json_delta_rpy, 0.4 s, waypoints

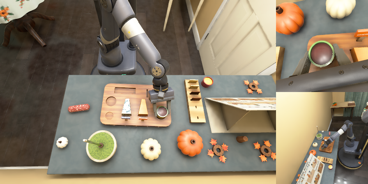R 530 302 63, 65 12 -75, 19 -98 0, 55. Base. Camera 724 166 734, -41 3 -91, 1 100 2

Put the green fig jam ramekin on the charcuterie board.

{"arm": {"position": {"x": -0.1, "y": -0.2, "z": -13.9}, "rotation": {"roll": -0.1, "pitch": 0.0, "yaw": 0.0}, "grip": 0.45}, "base": {"forward": 0.1, "left": -0.1, "turn_left": 0.0}}
